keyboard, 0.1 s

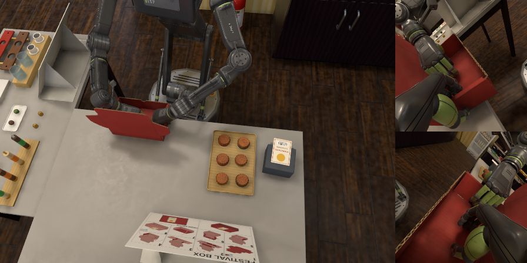R -338 1214 652, 1 100 -1, 99 -1 -13, 40, tips 14 19 124, 21 74 125, 4 75 125, -12 76 122, -27 78 109. L -202 1203 630, -1 100 0, 99 0 -15, 23, tips 16 -29 123, 21 -66 124, 4 -67 124, -13 -67 122, -28 -69 109. Base. Camera 2011, -3 90 43, 100 4 0

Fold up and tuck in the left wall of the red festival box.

R> z10 thumb -1 0 1 index 0 1 1 middle -1 1 1 L> d1 r1 s1 j1 x16 thumb 0 -1 -1 index 0 2 0 middle 0 1 0
